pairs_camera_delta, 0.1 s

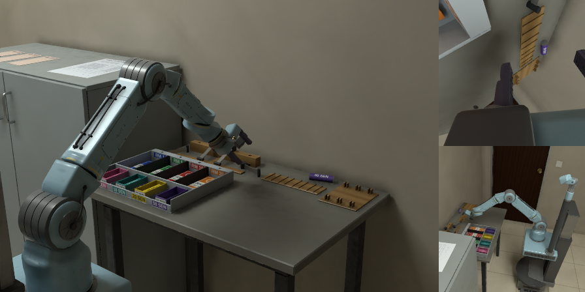R 60 43 1837, 63 64 44, 40 -75 52, 72. Base. Camera 724, -1 -95 -32

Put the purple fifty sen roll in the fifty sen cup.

position x=+39 y=-1 z=-1 rotation rx=-4.9 ry=-4.6 rz=-6.6
